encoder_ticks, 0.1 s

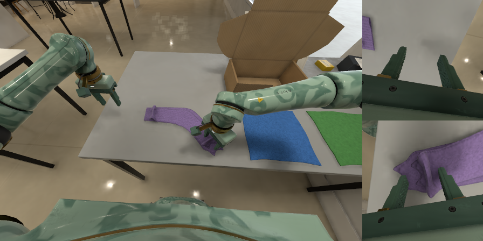R joints 101 32 -109 125 -129 89 -57, 381 -107 28, 1 0 -100, 82 57 1, 53. L joints 66 52 -47 103 123 -136 89, 505 318 93, 0 -1 -100, 2 100 -1, 56. Torso joints 252. Base. Head 3 56. Camera 174 4 474, 56 3 -83, 5 -100 0
3197,2416,811,3469,586,3060,1402,53,2799,2643,1517,3215,3449,503,3065,56,252,0,0,2048,2082,2687

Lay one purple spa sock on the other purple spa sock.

3182,2421,802,3478,550,3045,1428,53,2799,2643,1517,3215,3449,502,3065,56,252,0,0,2048,2082,2686
